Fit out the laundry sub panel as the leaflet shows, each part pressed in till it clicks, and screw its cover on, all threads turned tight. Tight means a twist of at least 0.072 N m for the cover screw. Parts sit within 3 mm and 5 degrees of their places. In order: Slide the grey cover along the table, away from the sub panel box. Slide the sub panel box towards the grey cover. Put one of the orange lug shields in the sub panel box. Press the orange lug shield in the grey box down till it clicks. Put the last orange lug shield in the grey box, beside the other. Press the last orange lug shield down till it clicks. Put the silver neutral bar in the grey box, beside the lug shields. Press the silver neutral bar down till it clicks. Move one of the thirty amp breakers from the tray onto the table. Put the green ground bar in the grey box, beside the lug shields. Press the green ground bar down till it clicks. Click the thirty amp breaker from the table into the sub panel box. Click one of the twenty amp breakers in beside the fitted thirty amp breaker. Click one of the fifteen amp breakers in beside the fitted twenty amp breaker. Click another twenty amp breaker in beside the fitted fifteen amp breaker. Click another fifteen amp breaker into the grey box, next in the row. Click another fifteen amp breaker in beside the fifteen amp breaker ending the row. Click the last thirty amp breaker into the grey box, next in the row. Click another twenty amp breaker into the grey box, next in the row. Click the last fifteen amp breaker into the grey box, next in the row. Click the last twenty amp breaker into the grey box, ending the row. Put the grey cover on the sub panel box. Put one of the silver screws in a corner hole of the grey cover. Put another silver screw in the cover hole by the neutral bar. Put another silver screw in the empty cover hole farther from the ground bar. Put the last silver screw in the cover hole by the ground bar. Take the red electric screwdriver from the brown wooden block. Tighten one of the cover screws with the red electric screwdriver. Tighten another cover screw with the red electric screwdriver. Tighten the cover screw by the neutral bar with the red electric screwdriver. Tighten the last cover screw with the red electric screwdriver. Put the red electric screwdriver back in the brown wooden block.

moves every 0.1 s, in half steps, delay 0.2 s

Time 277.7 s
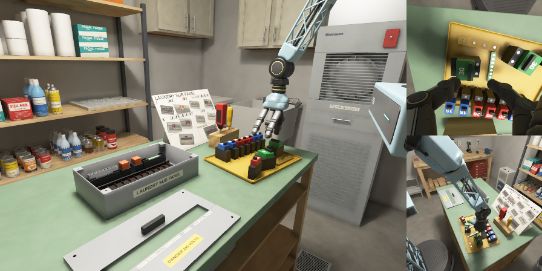C518 R588576505497600497434496425051t500462676i530625657m500536678r470624657e630407463

R504502502
hold
hold
R502512499
R503524497500498500500
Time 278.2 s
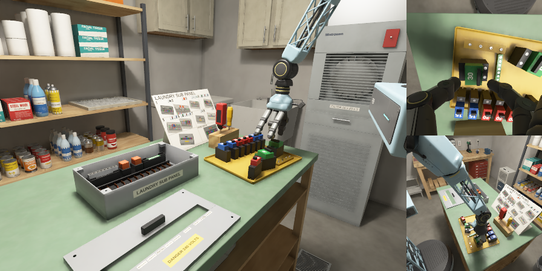C518 R591577506497600498432496427051t500462676i530625657m500536678r470624657e631408463

R502538499
R500542500
R502534499
R502522499
hold
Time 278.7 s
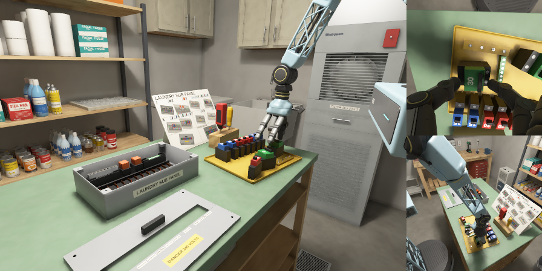C518 R591585506497600497433496426051t500462676i530625657m500536678r470624657e629414468

hold
hold
Rt500504500m500497500
Rt500507500m500493500
Rm500494500
Rt500509498i500498502m500487497r500498502
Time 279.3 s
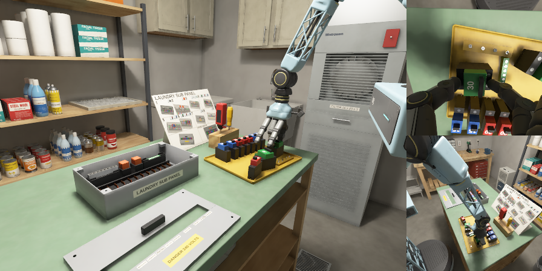C518 R591586506497600497433496426046t500464676i530625657m500534678r470624657e628414468

Rt500520494i500494505m500471489r500493506
Rt500530488i500493506m500455478
R500490500t500533486i500492506m500453475r500492506
R500476500t500534485i500492506m500452475r500492506
R500464500t500533486i500492506m500453476r500492506
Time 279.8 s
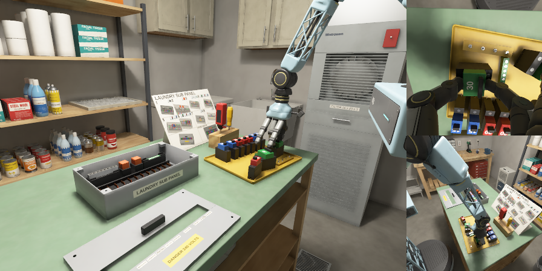C518 R591586506497600497433496426035t500469675i530619661m500528677r470619662e628414468

R502460499t500532487i500492505r500492505
R502468499i500492505m500454477r500492505
Rt500531487i500492505r500492505
Ri500492505r500492505
R497500500i500492505r500492504
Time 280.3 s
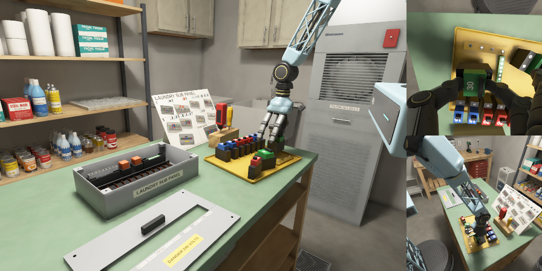C518 R591578506497600498433497426035t500470675i530607669m500528677r470607670e631409464

Ri500492504m500454478r500495503
R499496498
R496484498r500497501
R491470495500498500500t500530488i500497501r500499500
R468460482500494500500
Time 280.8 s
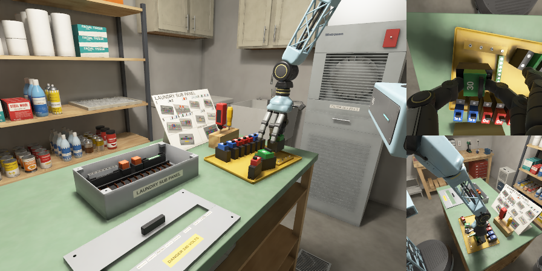C518 R591578506497600497433496426035t500470675i530597675m500528677r470599675e631408464

R444460469500490500500m500455478r500498501
R415472456500486500500
R397486447500484500500t500529488m500456479e441490491
R388494441500484500500e434498495
R388498439498482501500e430500493
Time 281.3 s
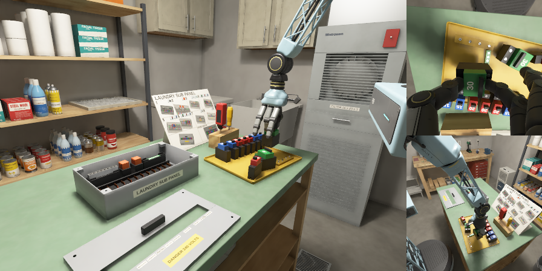C518 R578570499497600498439497421035t500470675i530594676m500528677r470596676e622403459

R390498437498482501500e424502489
R392498433498482501500e425502487
R395498428500482500500e428500484
R403498422500482500500e428498481
R411498413500482503500e430496474
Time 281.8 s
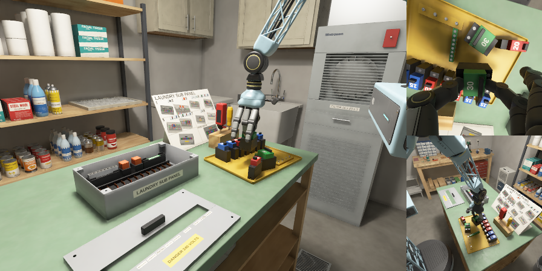C518 R550570483498600497452496413035t500470675i530594676m500528677r470595676e603403456

R416498406500482503500e431494469
R421498402500482503500
R422498401498482501500
R423504402498482501500
R426516406500482500500
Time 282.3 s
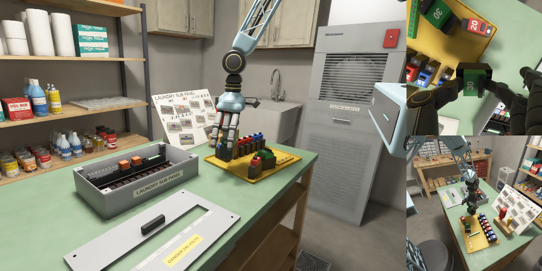C518 R528570461497600497466496406035t500470675i530594676m500528677r470595677e585402448

R437542420500486500500
R452564438500490500500
R474570465498494501500
R490560485
R499540496
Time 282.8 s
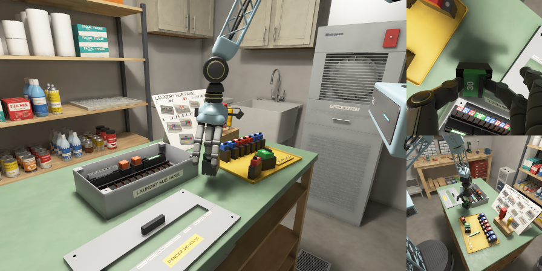C518 R512580441498600496478496403035t500470675i530594676m500528677r470595677e565409443

R500520500
hold
hold
R500498500t500530488m500455478
hold
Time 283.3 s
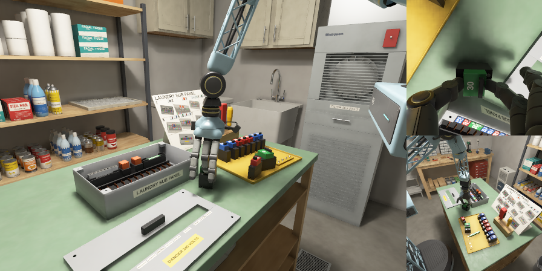C518 R511587440498600495479495402035t500470675i530594676m500528677r470595677e561413444

hold
hold
R500500500t500526491m500461483
Rt500511497m500482495
Rt500499500m500499500
Rm500501500
hold
Rt500500499
Rt500498500m500501500
Rt500496500m500503500
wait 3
